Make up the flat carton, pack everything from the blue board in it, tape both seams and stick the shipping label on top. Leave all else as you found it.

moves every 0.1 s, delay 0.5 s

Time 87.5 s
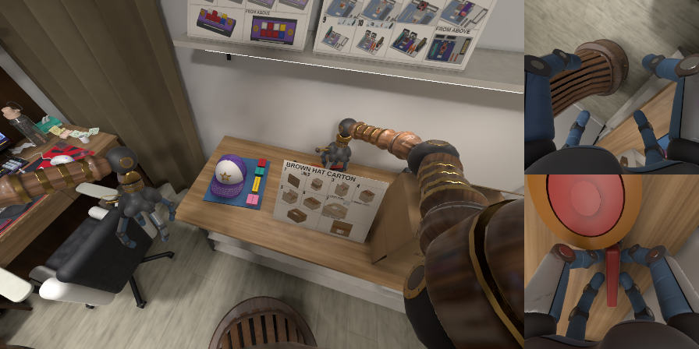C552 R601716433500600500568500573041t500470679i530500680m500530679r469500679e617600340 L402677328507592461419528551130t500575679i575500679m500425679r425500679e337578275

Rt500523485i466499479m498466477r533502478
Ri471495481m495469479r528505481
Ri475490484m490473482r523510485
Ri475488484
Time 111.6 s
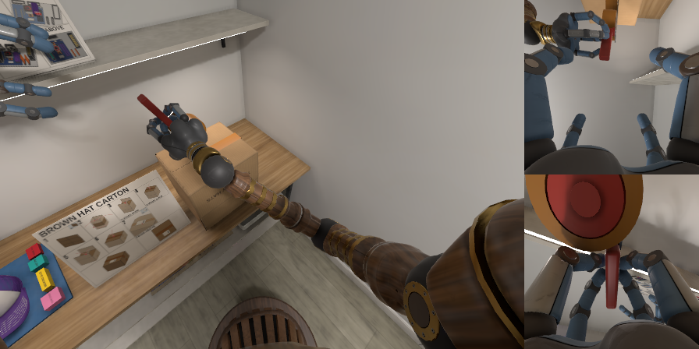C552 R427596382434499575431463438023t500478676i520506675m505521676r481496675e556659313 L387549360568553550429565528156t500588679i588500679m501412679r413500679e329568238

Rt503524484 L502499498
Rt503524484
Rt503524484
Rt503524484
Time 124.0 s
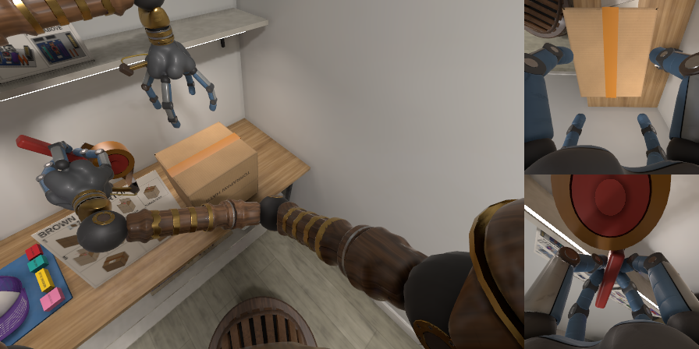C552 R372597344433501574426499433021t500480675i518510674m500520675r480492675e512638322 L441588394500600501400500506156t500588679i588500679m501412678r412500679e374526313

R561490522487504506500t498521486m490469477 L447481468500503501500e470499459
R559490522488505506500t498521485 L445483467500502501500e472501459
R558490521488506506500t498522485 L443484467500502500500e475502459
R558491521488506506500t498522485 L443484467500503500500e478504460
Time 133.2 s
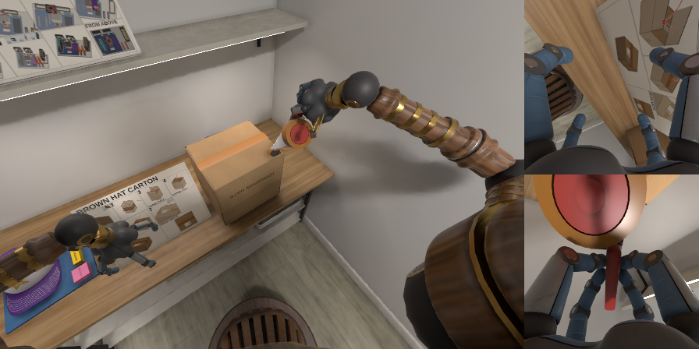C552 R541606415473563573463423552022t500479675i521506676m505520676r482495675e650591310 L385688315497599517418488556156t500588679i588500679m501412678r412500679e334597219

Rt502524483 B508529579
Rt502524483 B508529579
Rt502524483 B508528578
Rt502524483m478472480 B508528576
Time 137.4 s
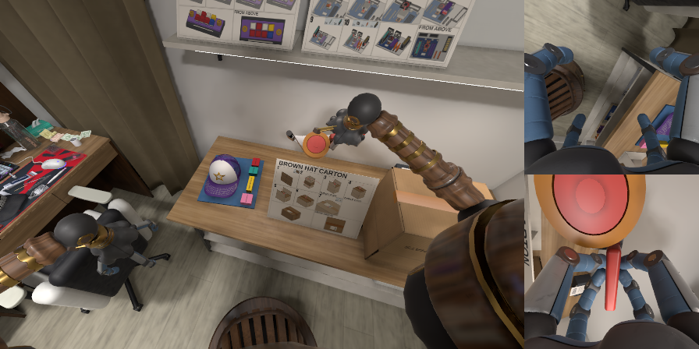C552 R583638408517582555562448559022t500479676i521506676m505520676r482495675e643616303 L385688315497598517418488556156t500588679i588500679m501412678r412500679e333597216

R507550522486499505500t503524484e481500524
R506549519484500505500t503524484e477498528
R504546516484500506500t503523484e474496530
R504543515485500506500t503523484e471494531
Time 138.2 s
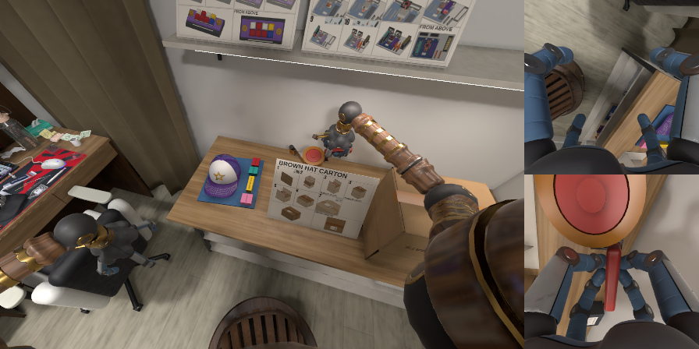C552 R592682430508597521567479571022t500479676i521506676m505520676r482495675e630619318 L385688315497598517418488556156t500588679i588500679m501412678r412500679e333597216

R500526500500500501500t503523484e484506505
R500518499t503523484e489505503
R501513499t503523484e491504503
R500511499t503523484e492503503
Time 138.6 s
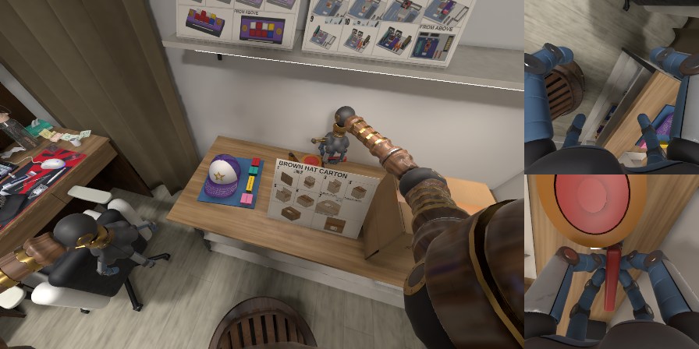C552 R594702435502600502568498574022t500479676i521506676m505520676r482495675e617618331 L385688315497598517418488556156t500588679i588500679m501412678r412500679e333597215

R500508499t503523484e493502503
Rt503523485e495500503
Rt503523485
R500499499t503523485m478471479
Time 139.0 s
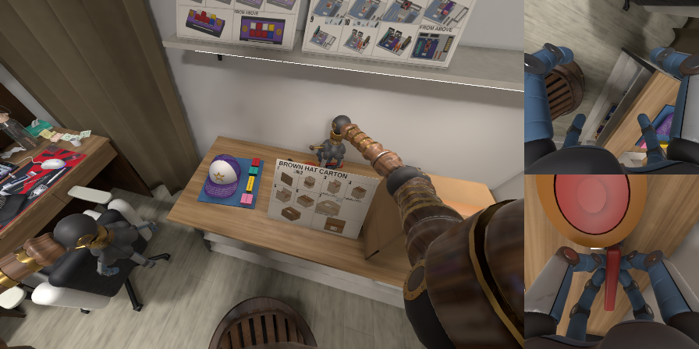C552 R594714435501600500568499574022t500479675i521506676m505520676r482495675e610620334 L385689315497598517418488556156t500588679i588500679m501412678r412500679e333597215

Rt503523485
R500500499t502513492i483489490m491481489r515509491
Rt500501499i498499499m499498499r501501499
Rt500499500i501500500m500501500r499500500
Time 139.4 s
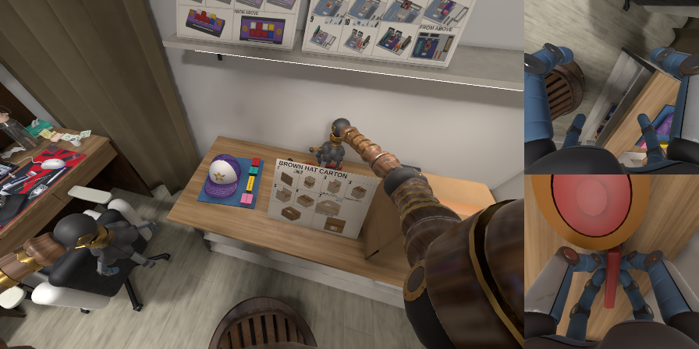C552 R594717436500600501568499574022t500479675i521507675m505521676r482495675e608621334 L385688315497598517418488556156t500588679i588500679m501412678r412500679e333597216

Rt500499500i501499500m499501500r498501500
Rt500498500i502498500m498502500r498501500
Rt500498500i502498500m498502500r497501500
Rt500489501i511496501m496512501r487504502
Rt500484503i516495503m495517502r481505504
Ri514494503m496513502r484505503
Rt500495502i507496502r492503502
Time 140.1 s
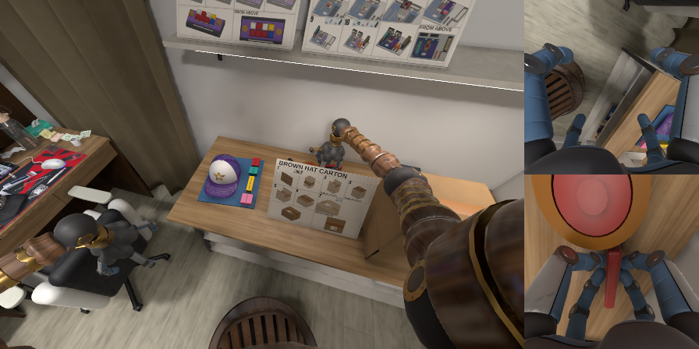C552 R594717436500600501567499574026t500477676i523508676m506523676r480493675e608621335 L385688315497598517418488556156t500588679i588500679m501412678r412500679e333597216

R500496499t500498501m499501501r498501501
R500489499i500499500
R501480499
R501472499t500501500
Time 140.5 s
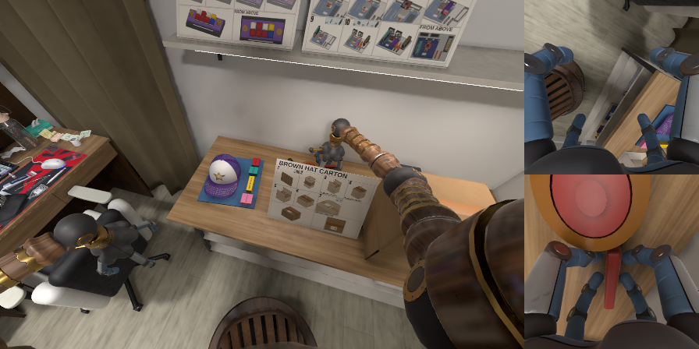C552 R594717436500600501568499574052t500464678i535503678m501536678r466498678e608621334 L385688315497598517418488556156t500588679i588500679m501412678r412500679e333597216

R501466499
R500462499500500500500e511485502
R500468498
R501484499
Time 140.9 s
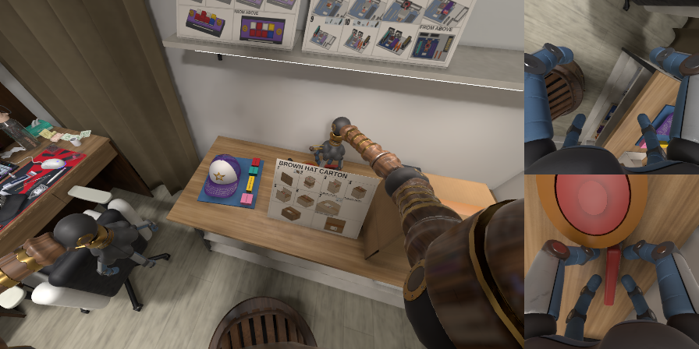C552 R594714435500600501568499574059t500460679i539500679m500539679r461500679e609621334 L385688315497598517418488556156t500588679i588500679m501412678r412500679e333597216

R500497499
hold
hold
hold
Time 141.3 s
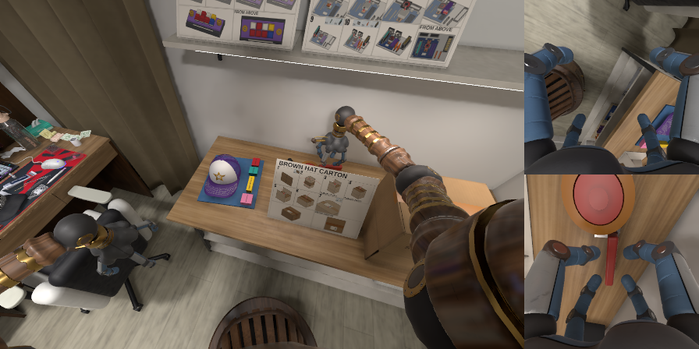C552 R594699436501600502568498574058t500461679i539500679m500539679r461499679e615617333 L385688315497598517418488556156t500588679i588500679m501412678r412500679e333597216

hold
R499499499
R499499499
hold
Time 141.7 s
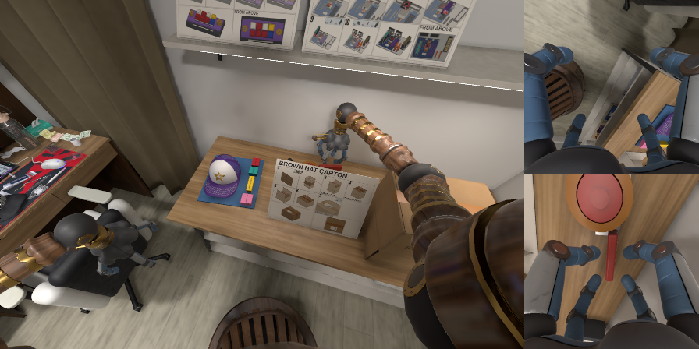C552 R594697436500600501568499574058t500461679i539500679m500539679r461499679e616616333 L385689315497599517418488556156t500588679i588500679m501412678r412500679e333597216

hold
R499488494504500499500t500495500i505500500m500505500r495501500 L509495504500497498500t500495500i494500500m499506500r505500500
R497475488509500497500t500489500i510500500m500511500r490501500 L518491510500494496500t500490500i489500500m499512500r511500500
R497466484512500497500t500485500i515500500m500515500r485500500 L525488514499492495500t500489500i487500500m500513500r512500500
R496462481514500497500t500484500i517500500m500517500r483500500e528506471 L529486517499491494500t500492500i487500500m500513500r512500500
R495457479515500496500i512500500r488500500e528503471 L534484521498489493500i487500500m500513500r512500500
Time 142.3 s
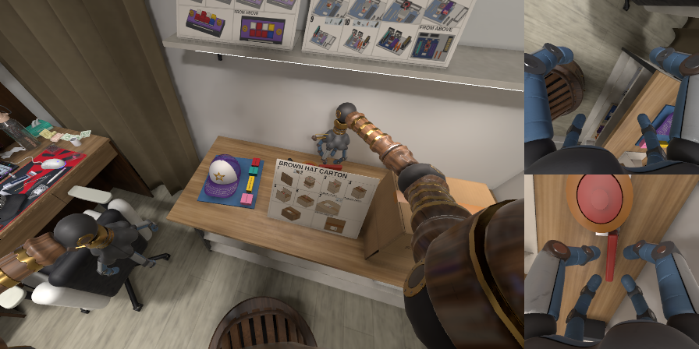C552 R593697436500600501568499574058t500461679i539500679m500539679r461499679e616616333 L385689315497598517418488556156t500588679i588500679m501412678r412500679e333597216

R493452476516500495500e525503471 L538483524498487492500t500496500i488500500m500512500r512500500
R490449473516500495500e521503472 L541481526498486491500t500494500i489500500m500510500r512500500
R487449470514500496500e516501477 L544480527497486491500t500491500i495500500m500505500r505500500
R484451467511500497500e512499484 L545480527496486491500t500488500i496500500m500503500r505500500
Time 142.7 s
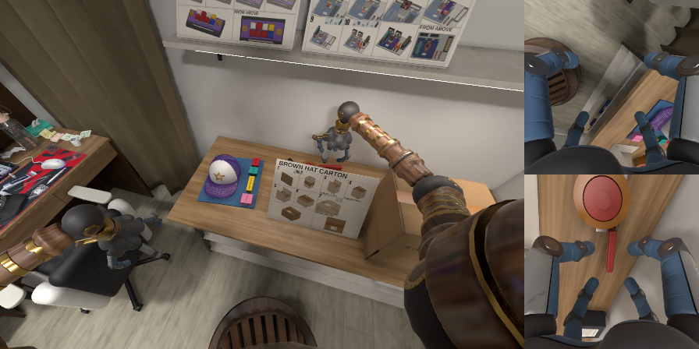C552 R592686431505599516567485573083t500448679i551500679m500551679r449500679e624619324 L394684320502599516413494548133t500577679i577500679m500424678r423500679e334601221

R481453465508500498500e509496492 L544480527496486490500t500498500i495500500m500505500r505500500
R479454463507500498500e507494497 L544480527496486490500t500491499i482500497m500518497r519500497
R480455462506498498500e506492499 L544480527496485491500t500497500i500500501m500501500r501500500
R489460463502491500500e512490490 L544479527496486491500t500497500i505500501m500495501r495500501
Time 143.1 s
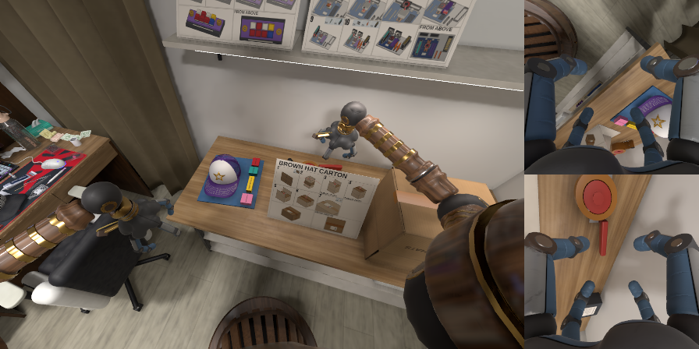C552 R588664421512591539565463566100t500440679i560500679m500560679r440500679e636620310 L411677331511598514405507529113t500571679i562500679m500438678r437500679e337609237

R503471467497480504500e522490472 L544479527495486491500r491500501
R517483471494472507500 L545480527495486491500
R525493476493468509500 L545480526494486491500
R528500480494466510500e521493452 L544480526494487492500e524501540
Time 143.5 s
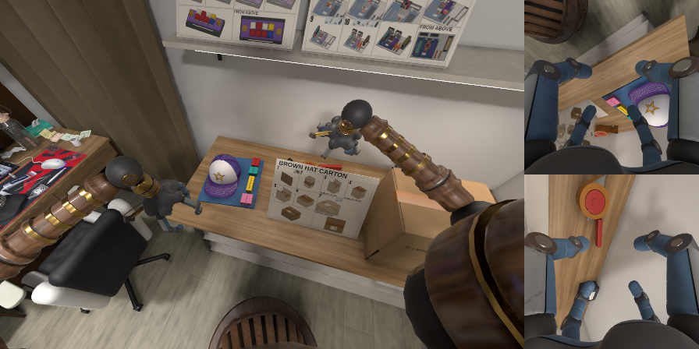C552 R579643406515584552563452561100t500440679i560500679m500560679r440500679e641619304 L432667343523597510403522506092t500560678i551500677m500449677r449500678e344617258

R529506481496467511500e525480453 L541481526494487492500e524497538
R529509480499469511500e522478456 L539481525494487492500
R530511479501471512500e509495465 L537482523494488492500
R531511479502472512500e499510476 L536483522494489492500
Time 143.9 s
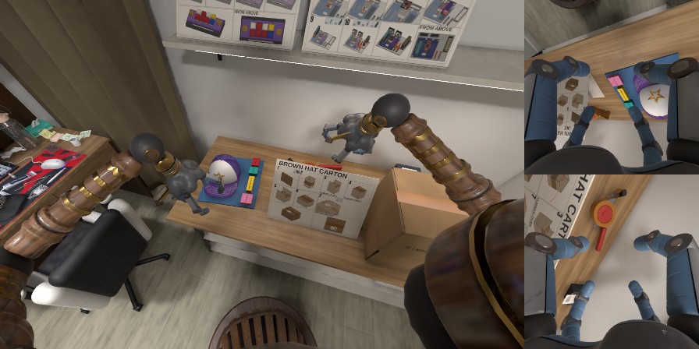C552 R581633393493586550543457580100t500440679i560500679m500560679r440500679e649616291 L452659355533594507408534482100t500560679i559500679m500441679r440500679e354620278

R532506477503472513500e495514485 L537483522493489492500
R534498476505471515500e496510494 L539482524493488493500
R535489475507472516500 L539481524493488493500
R535481475507474517500 L537482523493489493500
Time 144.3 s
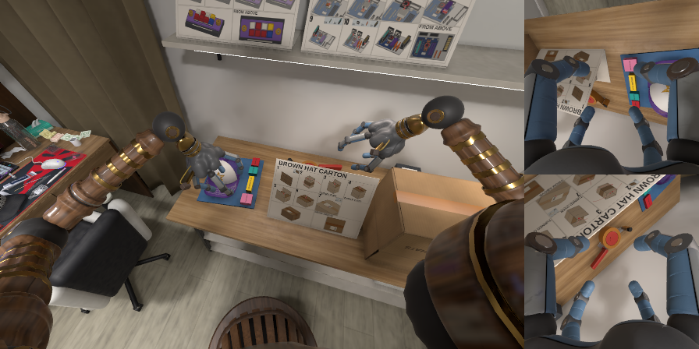C552 R592636384459584535506464593101t500440679i560500679m500560679r440500679e658610270 L471650366542591504417540460100t500560679i560500679m500440679r440500679e365619296

R529480478507478515500 L530485519494491494500
R521484484506484511500 L521489513496493495500
R510490490503491506500 L510493507498496497500e508496507
R502495495 L502497501
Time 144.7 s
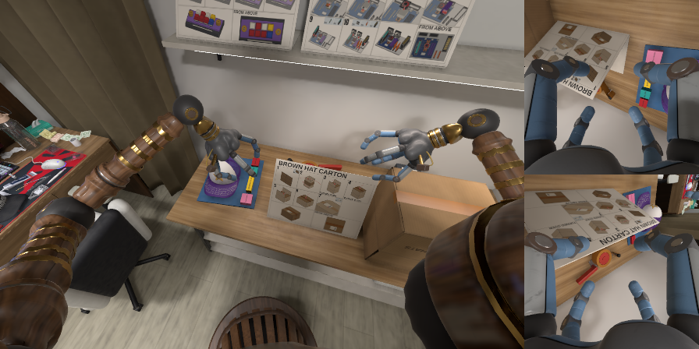C552 R605637373431571516474455586100t500440679i560500679m500560679r440500679e657615261 L488642376550586501430542441100t500560679i560500679m500440679r440500679e377617309

hold
hold
hold
hold
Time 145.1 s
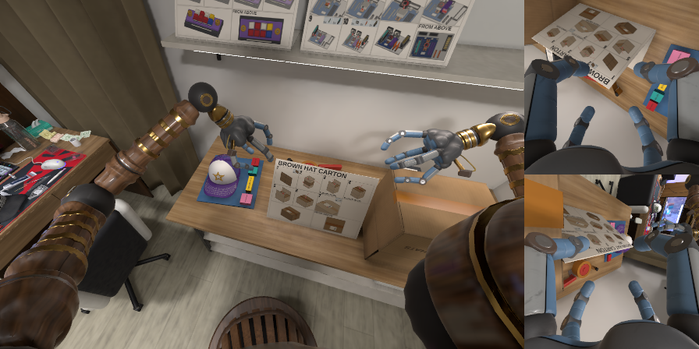C552 R616630364417555502462441571100t500440679i560500679m500560679r440500679e656616262 L501636384557582500441540429100t500560679i560500679m500440679r440500679e387615318

hold
L498499498
R499499498 L497499498
hold
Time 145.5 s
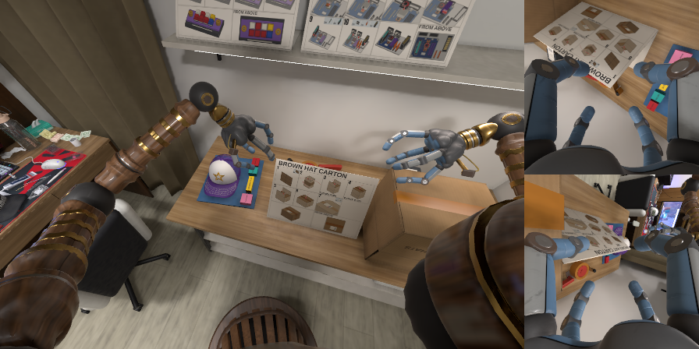C552 R616629364416555500461441571100t500440679i560500679m500560679r440500679e656616263 L501636384557582500442540429100t500560679i560500679m500440679r440500679e388614318

hold
hold
B498497498
B493489492
L501499498 B486479484
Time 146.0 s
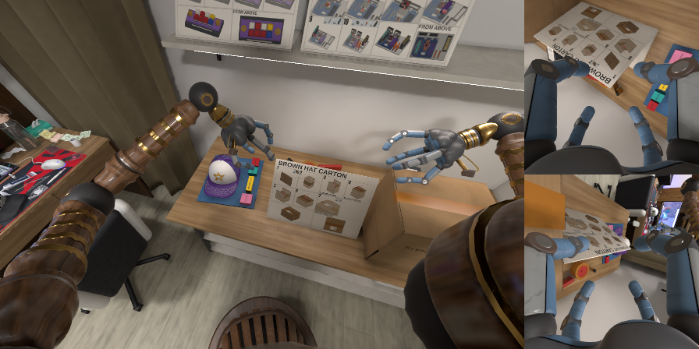C552 R616629364416555500461441571100t500440679i560500679m500560679r440500679e656615263 L501636384557582500442540429100t500560679i560500679m500440679r440500679e388614318

B480469478
R505500496501500501500 B475461472
R504500498 B470456468
B467453465
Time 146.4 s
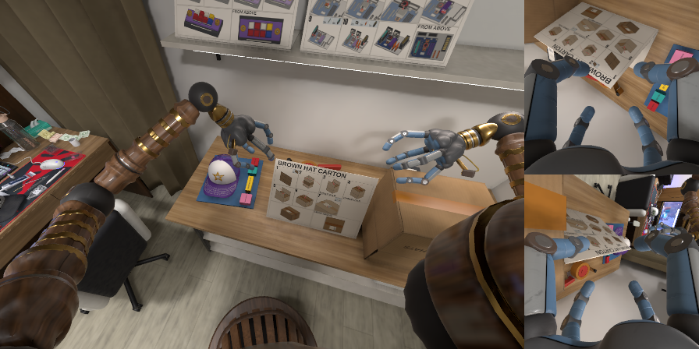C552 R617629363416555500461441571100t500440679i560500679m500560679r440500679e657616264 L501636384557582500442540429100t500560679i560500679m500440679r440500679e388614317

B467451464
B468452464
B469455466
B472459469
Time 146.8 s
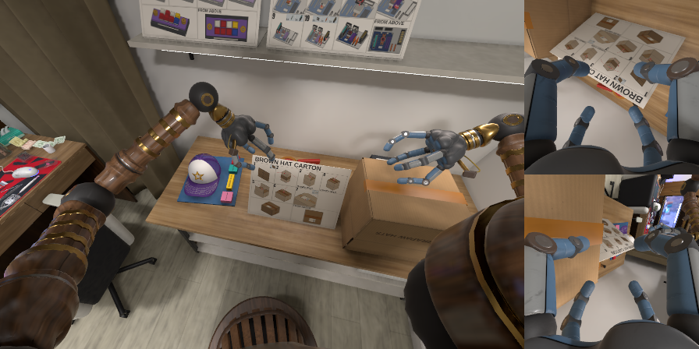C552 R617629363416555500461440570100t500440679i560500679m500560679r440500679e654616266 L502636384557582500442540429100t500560679i560500679m500440679r440500679e385614317

B477465474
B483473480
B489483486
B495493494
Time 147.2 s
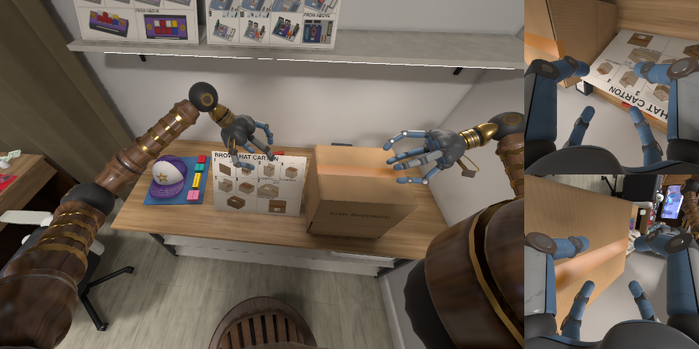C552 R616629364416554500462440570100t500440679i560500679m500560679r440500679e652616267 L501636384557582500442540429100t500560679i560500679m500440679r440500679e383614318

hold
hold
hold
hold
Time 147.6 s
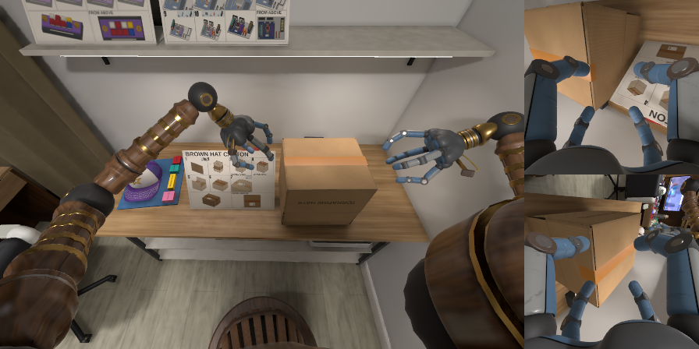C552 R615629364416554500462440570100t500440679i560500679m500560679r440500679e653616266 L500636385557582500442540429100t500560679i560500679m500440679r440500679e384614318

hold
hold
hold
hold
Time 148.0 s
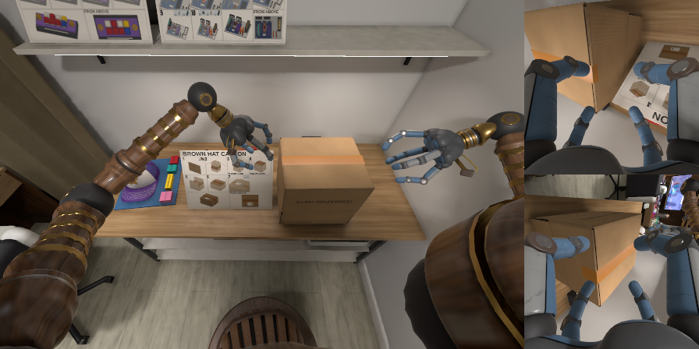C552 R616629364416555500461440570100t500440679i560500679m500560679r440500679e657616263 L501636384557582500442540429100t500560679i560500679m500440679r440500679e388614318

hold
R499486498500504498500t500503500i498500500m500498500r503500500 L491490498
R499472498500509496500t500508500i492500500m500492500r508500500 L482479498
R494458499501516494500t500512500i488500500m500488500r512500500e509485483 L470469496501501500500
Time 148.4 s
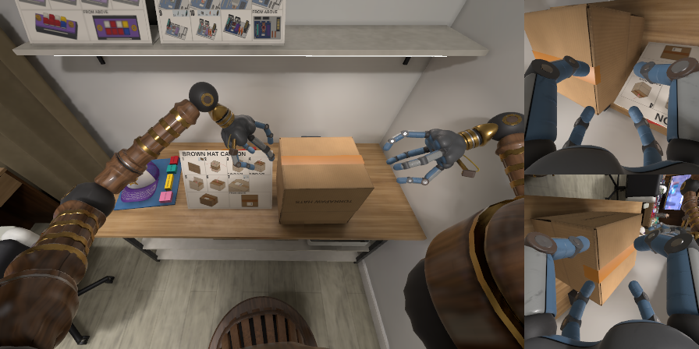C552 R616629364416554500462440570100t500440679i560500679m500560679r440500679e656616264 L501636384557582500442540429100t500560679i560500679m500440679r440500679e387614318

R486453504501520493500t500512500i488500500m500488500r512500500e510482481 L460467493502503501500
R470464516502522493500t500512500i488500500m500488500r513500500e504493494 L452483486504508504500
R455482528502523493500t500512500i488500500m500488500r513500500e489521515 L449505479507514507500
R449493535502522495500t500505500i494500500m500494500r506500500e475543534 L451522475509518509500
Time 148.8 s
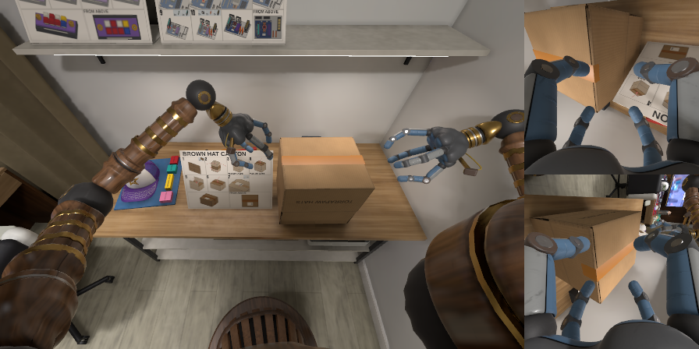C552 R616625364417556504463441572098t500442679i559500679m500559679r442500679e657615262 L498633384557582500442540429100t500560679i560500679m500440679r440500679e387614317

R448498537503521496500t500504500i495500500m500494500r505500500e476536535 L453530473508520510500
R448500536504521497500t500503499i497500499m500496499r504500499 L454532471508520510500
R448498534504521497500t500507498i492500497m500491497r509500497 L455531469507520510500e475506469
R448498532505521497500t500501499i499500499m500498499r502500499 L454531469507521510500e477504469
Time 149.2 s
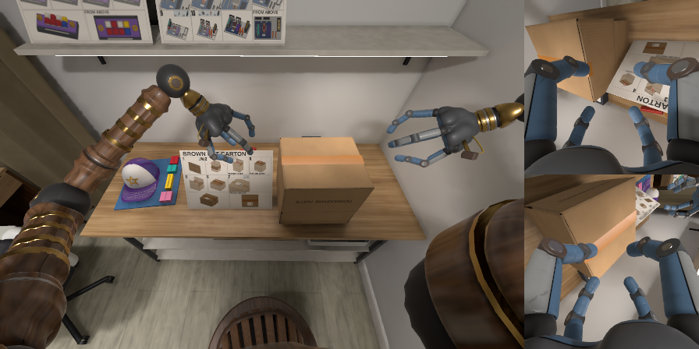C552 R608610371429565528480444580067t500458679i544500679m500544679r457500679e660609257 L480624381554584500435542437100t500560679i560500679m500440679r440500679e377609315

R447499533506521498500t500498501i500500501m500501501r498500501 L453531470506522510500e478504468
R446500535506522498500 L454532471505521509500e480503468
R447501536506523498500 L454532472504521509500e478497468
R448500534508522499500 L456530473503520509500e473481471
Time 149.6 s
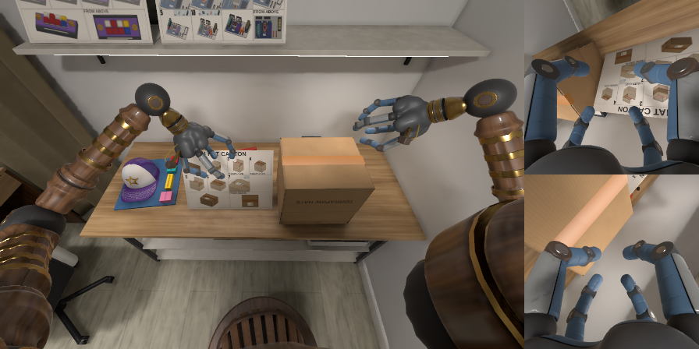C552 R587609387447568550502442581053t500464678i537500678m500537679r464500679e653621269 L460638369542591499415539465100t500560679i560500679m500440679r440500679e366613301

R450500532508521499500e461499561 L457528473503520509500e475479472
R451500532509521499500e467476564 L457528473502520508500e481488470
R450500532510522499500e470452568 L458529472502520508500e485494469
R451500532510521499500e463444569 L458528473501520508500e487493470
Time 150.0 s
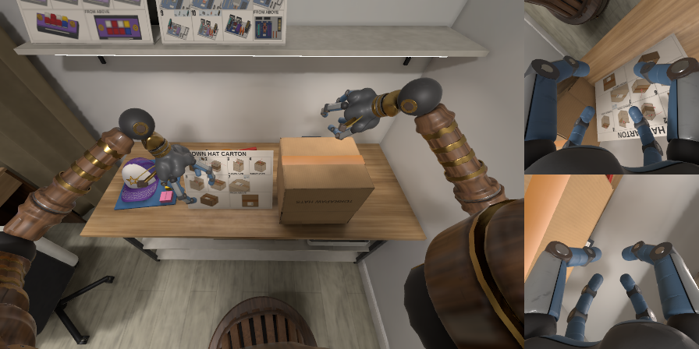C552 R565609405469566568525436573052t500464679i536500679m500536679r464500679e648620289 L439652357529596497404528498100t500560679i560500679m500440679r440500679e355616286

R452500532510519500500e452447565 L460527474500519508500e488492473
R460500527509516500500e450464550 L466523478500516507500e490492478
R471500519507512500500e456486533 L475516484500512505500e493493485
R485500509504507500500 L487508490500507503500
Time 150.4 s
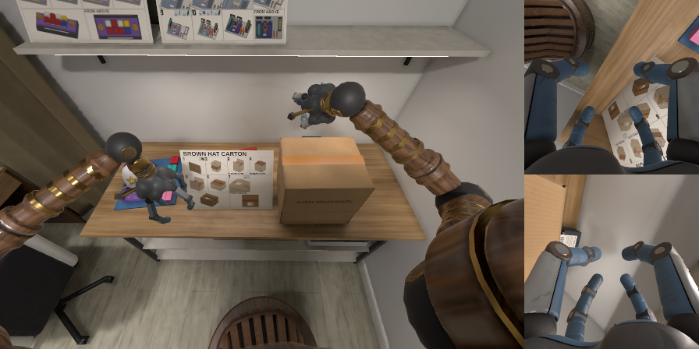C552 R545609420494558582545429554053t500464679i536500679m500536679r464500679e635615316 L419666345515599495406516530100t500560679i560500679m500440679r440500679e344610270

R496500502
hold
hold
hold
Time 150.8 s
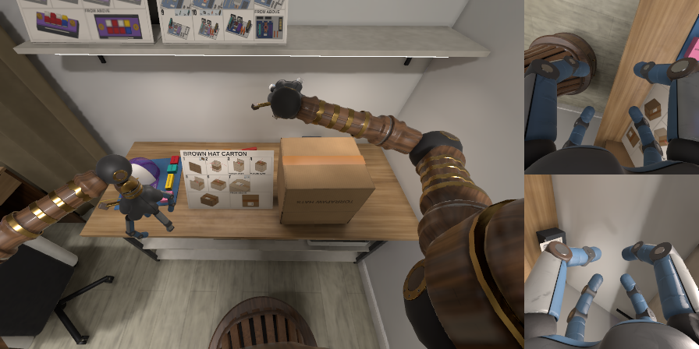C552 R528609434517546587557423530053t500464679i536500679m500536679r464500679e617594342 L403677335503600493416506554100t500560679i560500679m500440679r440500679e339607256

L500500499
hold
R501500500 L502500500
hold
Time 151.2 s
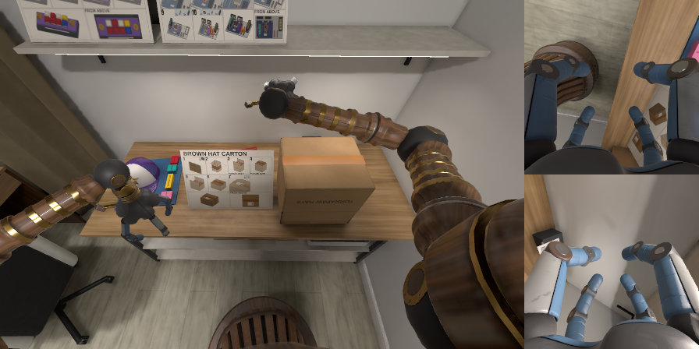C552 R525609436520544587558423526053t500464679i536500679m500536679r464500679e610594347 L400678334501600493418505558100t500560679i560500679m500440679r440500679e338605254

hold
hold
Le500496504
Le496485507
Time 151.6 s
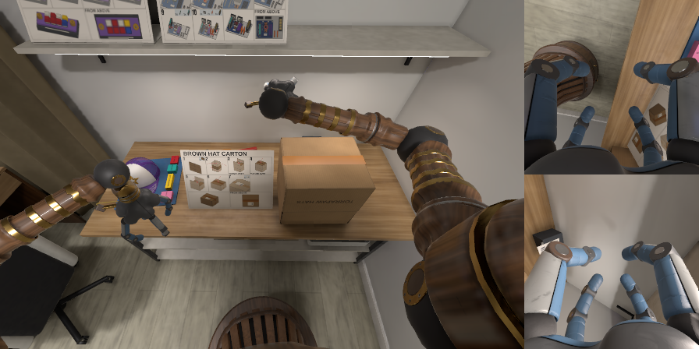C552 R525609436520544587558422526053t500464679i536500679m500536679r464500679e610594347 L400679334501600493418505557100t500560679i560500679m500440679r440500679e338605254

Le493474511
Le493470513
R502499499 Le494470512
Le495470512
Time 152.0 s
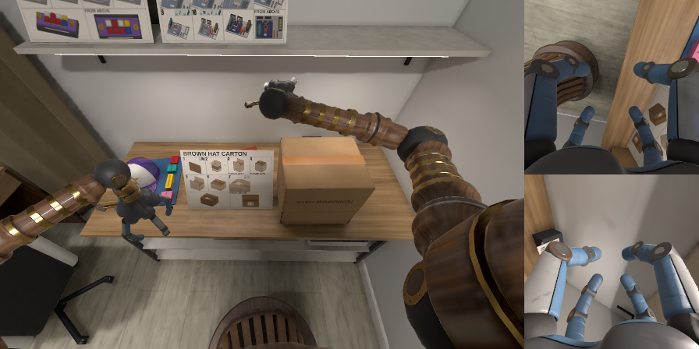C552 R525609436520544587558422526053t500464679i536500679m500536679r464500679e610594347 L401679334501600493418505557100t500560679i560500679m500440679r440500679e338606254

Le497470514
Le498472513
Le499471513
Le500470514
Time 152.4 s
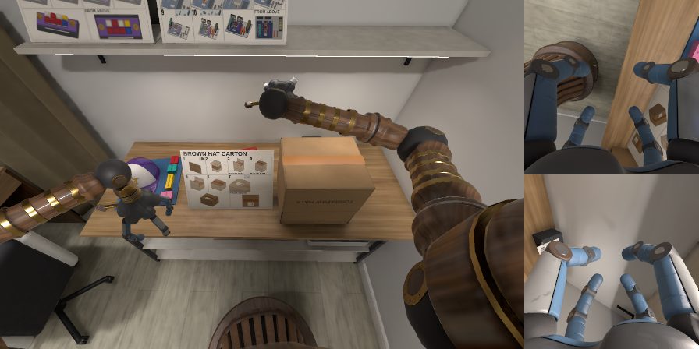C552 R525609436520544587558422526053t500464679i536500679m500536679r464500679e610594347 L401679334501600493418505557100t500560679i560500679m500440679r440500679e335596258

Le501471514
Le502474513
hold
hold
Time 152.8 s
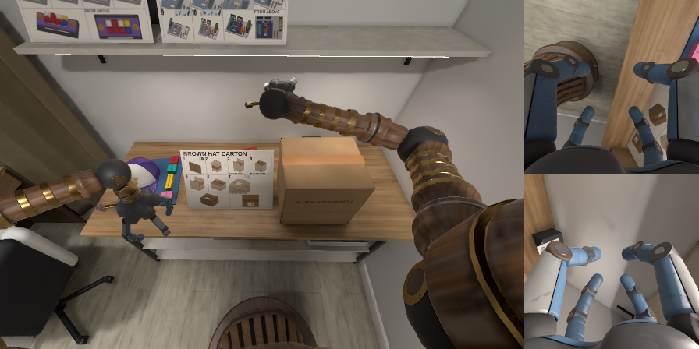C552 R525609436520544587558422526053t500464679i536500679m500536679r464500679e610594347 L401679334501600493418505557100t500560679i560500679m500440679r440500679e333582262

hold
hold
hold
B504506503
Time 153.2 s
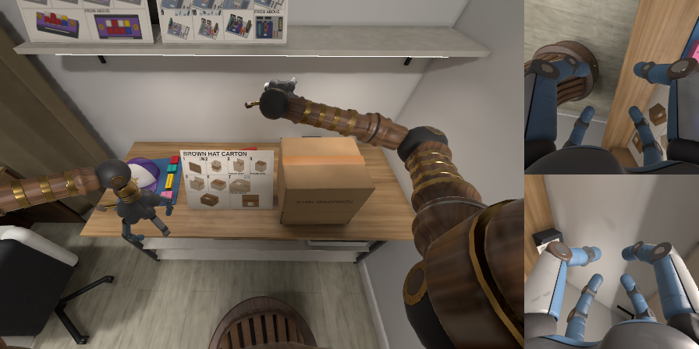C552 R525609436520544587558422526053t500464679i536500679m500536679r464500679e610594347 L401679334501600493418505557100t500560679i560500679m500440679r440500679e334569268

B510516507
B516526511
R493500500500500499500 B521535516
B525543520
B528549523
